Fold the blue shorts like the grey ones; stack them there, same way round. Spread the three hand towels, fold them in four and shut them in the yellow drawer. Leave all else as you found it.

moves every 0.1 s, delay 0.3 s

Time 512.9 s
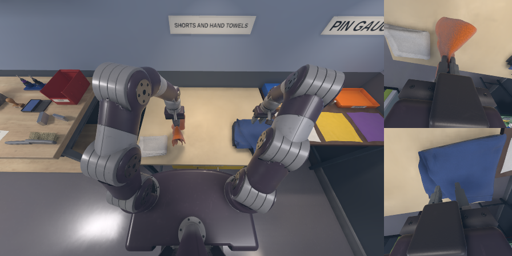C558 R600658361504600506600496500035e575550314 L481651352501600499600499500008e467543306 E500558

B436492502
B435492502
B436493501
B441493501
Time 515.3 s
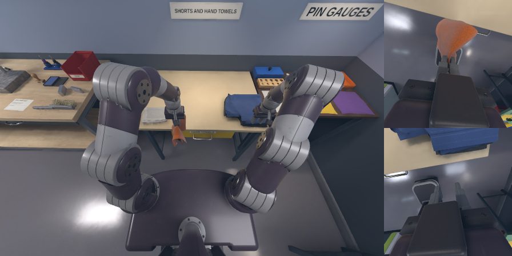C558 R600657363504600507600496500035e575550315 L481650354500600500600500500008e467543307 E500558

hold
hold
hold
hold
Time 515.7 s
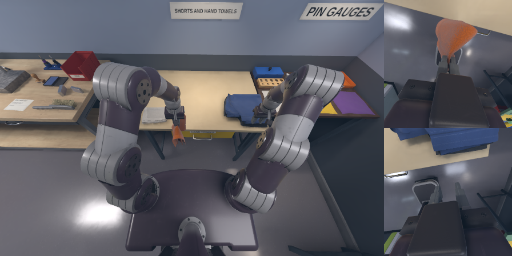C558 R600657362504600507600496500035e575550315 L481650354500600500600500500008e467543307 E500558

hold
hold
hold
hold
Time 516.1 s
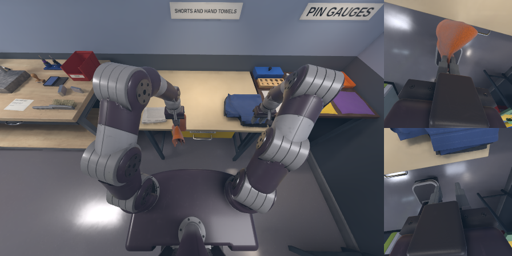C558 R600657363504600507600496500035e575550315 L481650354500600500600500500008e467543307 E500558

hold
hold
hold
hold
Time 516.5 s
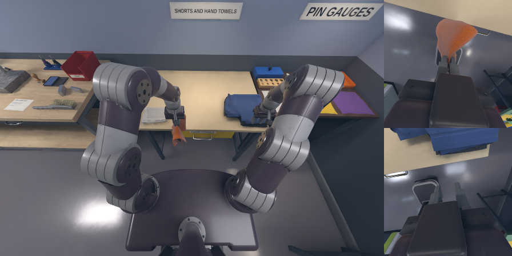C558 R600657363504600507600496500035e575550315 L481650354500600500600500500008e467543307 E500558

hold
hold
hold
hold
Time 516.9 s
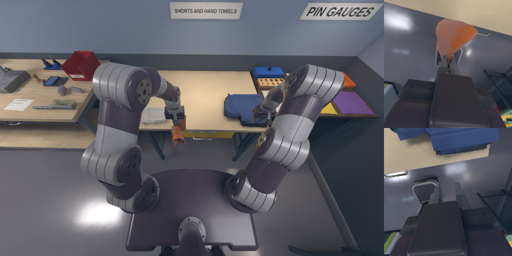C558 R600657363504600507600496500035e575550315 L481650354500600500600500500008e467543307 E500558

hold
hold
hold
hold
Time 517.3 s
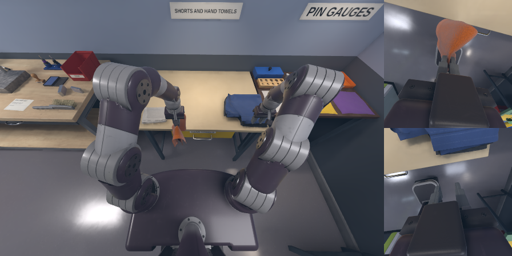C558 R600657363504600507600496500035e575550315 L481650354500600500600500500008e467543307 E500558

hold
hold
hold
hold
hold
